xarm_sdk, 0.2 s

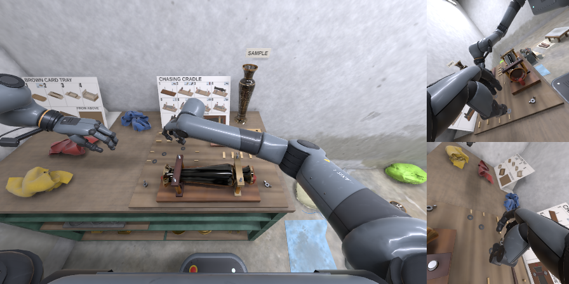R 577 171 127, 1 2 -100, 52 85 2, 15, tips 17 24 108, 26 68 109, 6 44 75, -13 40 66. L 458 382 221, 3 -26 -97, -16 95 -26, 34, tips 17 -22 124, 26 -72 125, 6 -71 125, -13 -40 67. Base. Head 0 47. Camera 130 0 601, 68 0 -73, 0 -100 0
right.set_servo_cartesian([577.0, 171.5, 127.0, 178.6, -0.3, 148.4])
right.set_gripper_position(133)
right.move_thumb(17.4, 24.3, 107.8)
right.move_index(25.9, 68.1, 108.6)
right.move_middle(5.6, 43.7, 75.0)
right.move_ring(-13.1, 40.5, 66.4)
left.set_servo_cartesian([458.3, 382.1, 220.6, -164.9, -0.8, -170.7])
left.set_gripper_position(299)
left.move_thumb(16.9, -21.5, 123.6)
left.move_index(25.8, -72.1, 124.7)
left.move_middle(5.6, -71.5, 124.8)
left.move_ring(-13.1, -40.0, 66.6)
base.move(0.0, 0.0, 0.0)
head.move(0.1, 47.1)

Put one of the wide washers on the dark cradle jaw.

right.set_servo_cartesian([586.7, 219.0, 107.5, 179.1, 0.0, 146.2])
right.set_gripper_position(130)
right.move_thumb(17.4, 24.1, 107.0)
right.move_index(25.7, 68.2, 108.6)
right.move_middle(5.6, 43.7, 75.1)
right.move_ring(-13.3, 40.5, 66.0)
left.set_servo_cartesian([457.4, 382.3, 221.4, -164.9, -0.8, -170.7])
left.move_thumb(16.9, -20.9, 123.6)
left.move_index(26.1, -72.1, 124.7)
left.move_ring(-13.3, -40.0, 66.0)
